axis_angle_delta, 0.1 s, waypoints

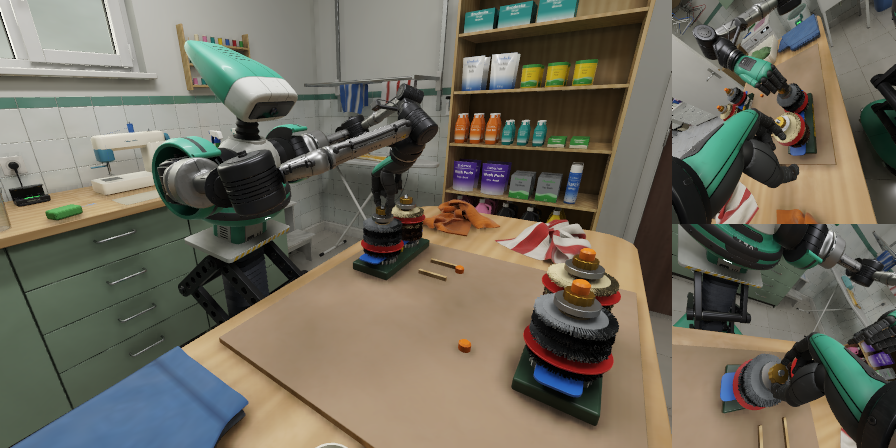R 466 2 172, 1 0 -100, -75 66 0, 17, tips 15 25 125, 15 72 125, 7 43 74, -10 40 66, -22 39 59. L 432 221 228, 0 0 -100, -26 96 0, 28, tips 15 -17 124, 15 -76 125, 6 -44 74, -10 -41 66, -22 -39 60. Base. Camera 734 -709 413, -46 82 -35, 88 48 -3

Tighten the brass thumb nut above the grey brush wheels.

right position: -0.1 -0.1 0.0; rotation: 0.00 -0.01 -1.00 15.6; gripper: 0.1; thumb: 0.1 1.6 -0.5; index: 0.2 -1.6 -0.4; middle: 0.0 0.0 -0.3; ring: 0.0 0.0 -0.2; little: 0.1 0.0 -0.3
left position: -0.1 -0.1 0.0; rotation: 0.11 0.14 0.98 0.5; gripper: 2.8; thumb: 0.0 0.0 0.0; index: 0.0 0.0 0.0; middle: 0.0 0.0 0.0; ring: 0.0 0.0 0.0; little: 0.1 0.0 -0.1
base: 0.0 0.0 0.0
